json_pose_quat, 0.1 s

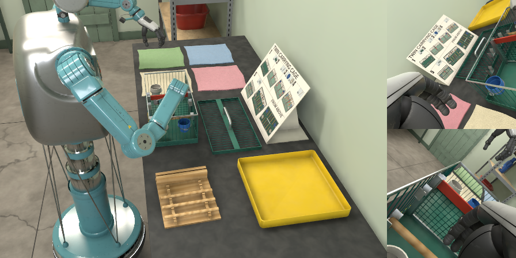R 406 -61 909, 1 9 -100, 18 98 9, 26, tips 15 26 124, 21 67 125, 4 67 125. L 446 340 1043, 7 -5 -100, -78 62 -9, 56, tips 15 -12 125, 21 -82 126, 4 -82 126. Base. Camera 26 -1385 1855, 27 75 -60, 94 -34 -1
{"right": {"position": [0.406, -0.061, 0.909], "rotation": [0.003, 0.089, 0.995, 0.045], "gripper": 0.026, "thumb": [0.015, 0.026, 0.124], "index": [0.021, 0.067, 0.125], "middle": [0.004, 0.067, 0.125]}, "left": {"position": [0.446, 0.340, 1.043], "rotation": [0.019, -0.432, 0.901, -0.038], "gripper": 0.056, "thumb": [0.015, -0.012, 0.125], "index": [0.021, -0.082, 0.126], "middle": [0.004, -0.082, 0.126]}, "base": [0.000, 0.000, 0.000]}

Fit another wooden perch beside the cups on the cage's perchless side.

{"right": {"position": [0.405, -0.062, 0.951], "rotation": [0.003, 0.089, 0.995, 0.044], "middle": [0.004, 0.068, 0.125]}, "left": {"gripper": 0.055}}
